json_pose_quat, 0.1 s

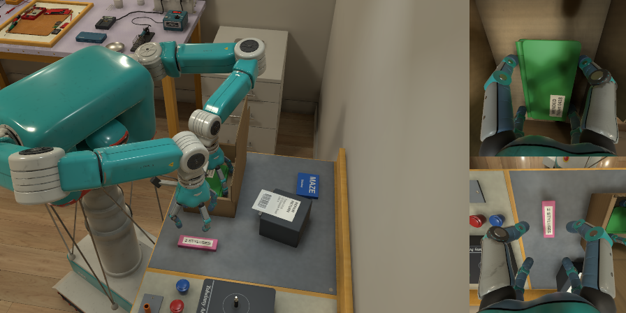R 486 -56 930, 0 0 -100, 35 94 0, 76, tips 0 -45 123, 44 0 123, 0 44 123, -44 0 123. L 385 151 825, 7 4 -100, -34 -94 -6, 114, tips 0 62 125, 63 0 126, 0 -65 125, -58 0 126. Base. Camera 933 -542 1735, -41 61 -68, 82 57 0
{"right": {"position": [0.486, -0.056, 0.930], "rotation": [0.001, 0.176, 0.984, 0.001], "gripper": 0.076, "thumb": [0.000, -0.045, 0.123], "index": [0.044, 0.000, 0.123], "middle": [0.000, 0.044, 0.123], "ring": [-0.044, 0.000, 0.123]}, "left": {"position": [0.385, 0.151, 0.825], "rotation": [0.025, -0.984, 0.172, -0.031], "gripper": 0.114, "thumb": [0.000, 0.062, 0.125], "index": [0.063, 0.000, 0.126], "middle": [0.000, -0.065, 0.125], "ring": [-0.058, 0.000, 0.126]}, "base": [0.000, 0.000, 0.000]}

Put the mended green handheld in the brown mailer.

{"right": {"index": [0.045, 0.000, 0.123], "middle": [0.000, 0.045, 0.123], "ring": [-0.045, 0.000, 0.123]}, "left": {"position": [0.385, 0.151, 0.829], "gripper": 0.113, "thumb": [0.000, 0.061, 0.125], "index": [0.062, 0.000, 0.126]}}
